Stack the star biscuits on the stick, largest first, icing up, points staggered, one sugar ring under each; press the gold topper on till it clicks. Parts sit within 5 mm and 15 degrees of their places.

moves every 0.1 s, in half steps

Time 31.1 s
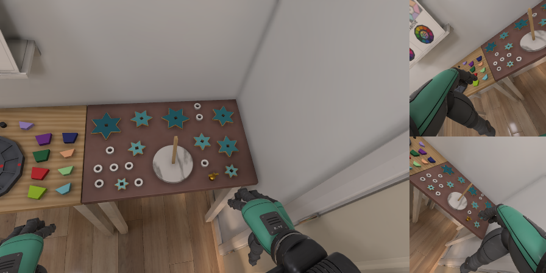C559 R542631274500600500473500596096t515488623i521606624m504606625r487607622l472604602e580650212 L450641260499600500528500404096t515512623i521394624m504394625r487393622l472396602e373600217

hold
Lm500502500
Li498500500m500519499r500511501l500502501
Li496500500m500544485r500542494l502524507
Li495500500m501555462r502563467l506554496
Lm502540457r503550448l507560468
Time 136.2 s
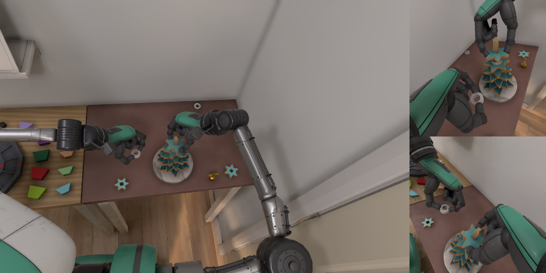C559 R506671342474594477435501576024t515519624i515570625m507545565r490542558l479541553e566644261 L478682335535592479448500414010t517471606i518437609m507455562r490457556l478458551e363639309

R500518500
hold
Lt500497498i502509495
hold
hold
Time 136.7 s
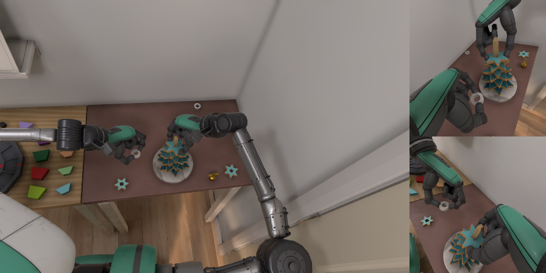C559 R506673342474594477435501576024t516519624i515570625m507545565r490542558l479541553e566644260 L478682335535592479448500414010t517471607i518437608m507455562r490457556l478458551e363639309

Rt500502500i500497500
R501496498t499500500i500500501
Rt500499500i500501500 L500500500499500502500
R500496500t500498500i500501499 L502498501
R500492500t500497500i500502499 L513486505500496500500
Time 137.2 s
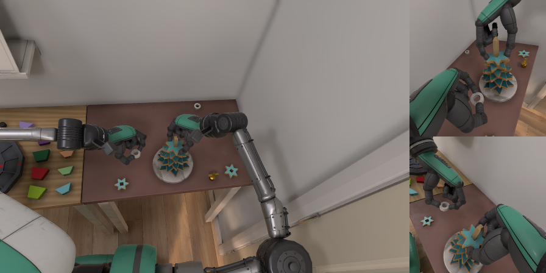C559 R507673342474594477435501576025t515518624i515572626m507545565r490542558l479541553e566644260 L478682335534592479448499414010t518471607i518437608m507455562r490457556l478458551e363639309

R503484502t500497500i500503500 L529472514500490500500
R519478515t500492500i500510500m500499503r500500502l500499502 L549454523500484500500
R538476526500502500500i500510500m500499506r500498503 L565440531499480497500
R556488523500516500500t500496500i500508500m500500506r500497504l500499505 L572432535499478497500
R571504508499534502500m500500505r500498503 L571432534500480500500
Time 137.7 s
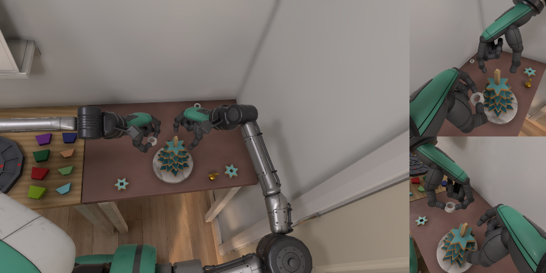C559 R512668346474594477436501577038t515510624i515582625m507543569r490540561l478540555e565643261 L489671341537591483459499409010t518471607i518437608m507455562r490457556l478458551e379633311

R583516492501550503500m500500503r500500502l501500504 L560440525500484500500
R586526482501560503500m500500502r500500502 L541456517501488498500
R584536479499562502500r500500502e507566423 L520476509501494498500
R578546480499562502500r500501502e498560427
R573556482500564500500e493552424
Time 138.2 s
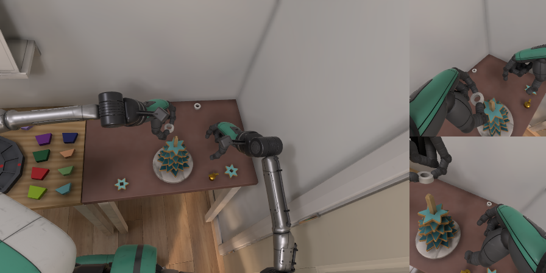C559 R536677343463593495487500599039t515509624i515584625m507544574r490539565l479539559e568659243 L501660346539591487470499405010t518471607i518437608m507455562r490457556l478458551e391628309

R568562481500564500500m500500501
R564570481499562502500
R558572483501562503500
R553572484502560501500
R550568485502556501500
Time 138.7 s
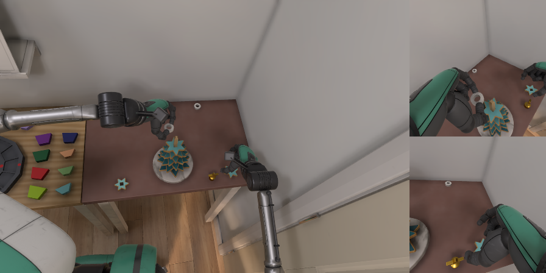C559 R551693340463592515539500592039t515509624i515584625m507544575r490540566l479540559e563669226 L501660346539591487470500405010t518471607i518437608m507455562r490457556l478458551e390628309

R539556488502542501500
R528542491500526500500
R516522496498512499500
hold
R500500500
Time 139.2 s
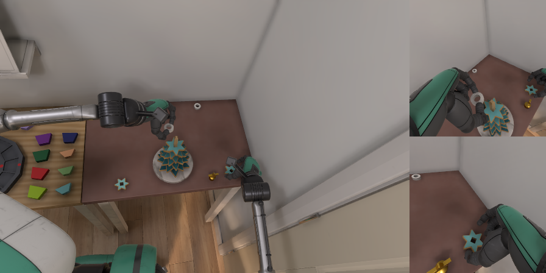C559 R560705338468591525562500578039t515509624i515584625m507544575r490540566l479540559e562671222 L501660346539591487470500405010t518471607i518437608m507455562r490457556l478458551e390628309

hold
R498502499t500503500i500497500 L501498498
R497514498503502499500t500508500i500492500e499496495 L511500493
R498526496t500512500i500488500 L521500484
R498522496502502501500t500511500i500488500 L524504482
Rt500509500 L522508482
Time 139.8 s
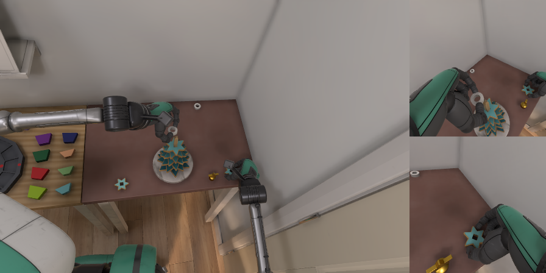C559 R559708338469591526563499577024t516519624i515572626m507544575r490540566l479540559e561671221 L504660344539591487470500405010t518471607i518437608m507455562r490457556l478458551e393628309

R500504500t499508500i500495500 L516508488
Rt499500499i500497499 L507508495
Rt500505499i501492498m500500498r500500499l500500499 L503510499
Rt500510498i502488497m500500497r500500497l500500497 L503512499
Rt500512498m500500497 L502516501
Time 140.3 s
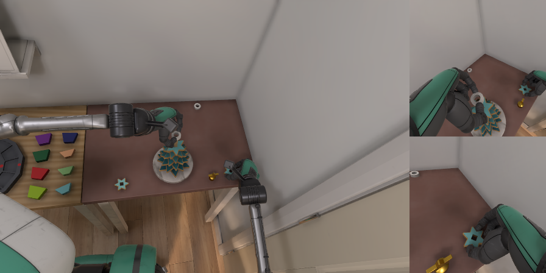C559 R559708338469591526563500577020t516520624i516567625m507544573r490540565l479540558e561671221 L506663342539591487470500405010t518471607i518437608m507455562r490457556l478458551e395628309

Rt500514498i501489498m500500497r500500497l501500497 L500522500
Rt500513498m500500497r500500497l501501498 L500532500
Rm500500497l501501498 L500540500
Ri501488497m500500497r500500497l500500498 L502542501
L502538501
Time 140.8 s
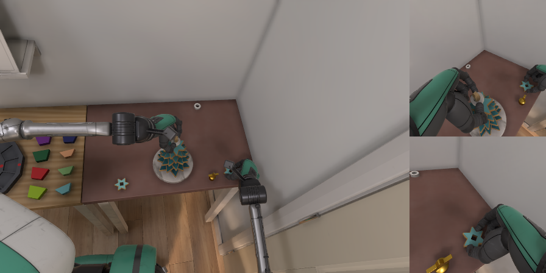C559 R559708338469591526563500577019t516521624i515566625m507544568r490540560l479540554e561671221 L506671342539591487469500405010t518471607i518437608m507455562r490457556l478458551e394632310

Rt500514497m500500497r500501497l500500498 L500530500
L500522500
Ri502489497m500500497l500501498 L499510502
hold
Rm500501498r500501499l500501499
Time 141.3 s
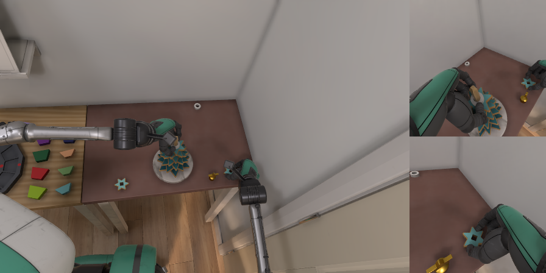C559 R559708338469591526563500577019t516521624i515566625m507544564r490541557l478541552e561671221 L506676342539591487469500405010t518471607i518437608m507455562r490457556l478458551e394634310

hold
R499500502 Lt500498499i501507497
R496480500500498500500t499513497r499501499 L500498500t500499499i500503499
R489452503500494500500 L500496500t500501500i500499500
R471424506500480500500t500510498i501492498r500502499 L498494499
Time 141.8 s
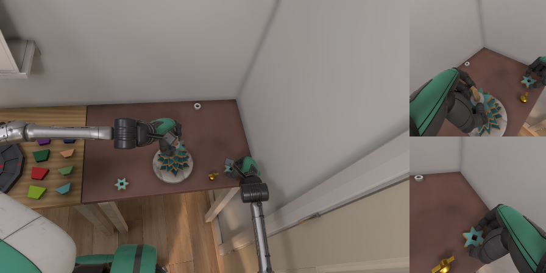C559 R558702338468591525561500579019t515522624i515567625m507545563r490542556l478542551e561671221 L506676342539591487469500405012t518472607i518435609m507455562r490457556l478458551e394634310

R452408512500466500500t501506499i501495499r500501500 L498492499t499502500i500498500
R441400515500458500500m500500501r500500501l501500501 L500490500t500503500i500498500
R436396514500456500500t501508499i501492498e520466553 L496488502t499506501i499494500m500501502r500501501l500501501
R435394516500456500500t501509499i501491498 L477480508t499504499i499495499m500501506r500500503
R434394515498454499500t501511498i501490497r500500499l500500499 L453474514t499501499r500501504l500501504
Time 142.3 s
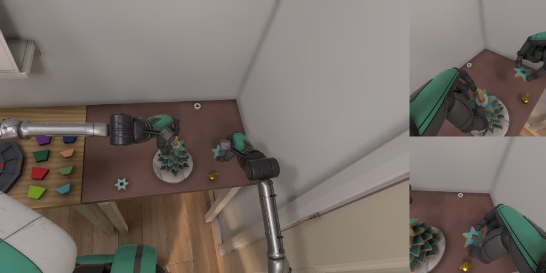C559 R541675341461591511526500596019t516522624i515567625m507545564r490543557l479542552e566665233 L503672343539591487469500405020t517478607i517429608m507456566r490457558l478459552e392633310

R428396517500454500500t501512497i501489497m500500499 L424474524t500499499m500500506r500503504l500501504
R423404518500456500500t501511498i501490498r500501499 L407482530502500501500m500500506r500502505l501501506e416492498
R412426521500458500500t501512498i501489498 L416488526r500500504e427494495
R403452521500460500500t501507499i501492499 L442492517r500499503l501501504
R416478519499470502500t500506499i501493498m500500501r500500501l500500501 L470498508m500500501r500500502l500500502
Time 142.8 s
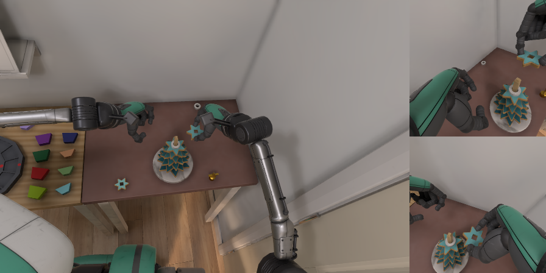C559 R518655346461592495487500599019t516522624i515568626m507545563r490543556l478542551e568649251 L484668349539591488470500405019t517477606i517429608m507456573r490459564l479461559e375631310

R439494514499482502500t500507499i501492498 L491500504l500500501
R467500506501492503500t500509499i501491498 Lr500501501
Rt500508499i501492499
R498500499t500506499i501494499
R500500500500500500500m500500501r500499501
